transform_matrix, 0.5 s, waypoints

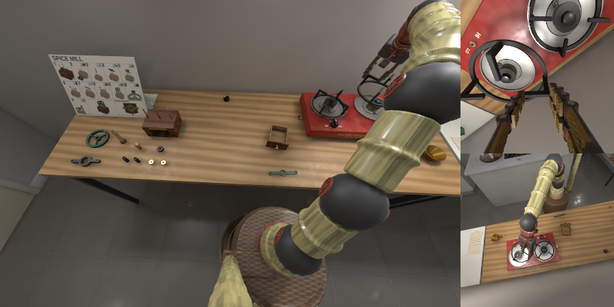R 736 -426 249, 32 -26 -91, 66 75 1, 46. Base. Camera 44 190 736, 47 3 -88, 5 -100 0
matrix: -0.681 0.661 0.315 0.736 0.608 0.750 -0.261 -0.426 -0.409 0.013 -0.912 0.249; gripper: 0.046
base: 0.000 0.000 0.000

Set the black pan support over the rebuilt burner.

matrix: -0.647 0.703 0.297 0.748 0.640 0.712 -0.290 -0.485 -0.415 0.003 -0.910 0.180; gripper: 0.035
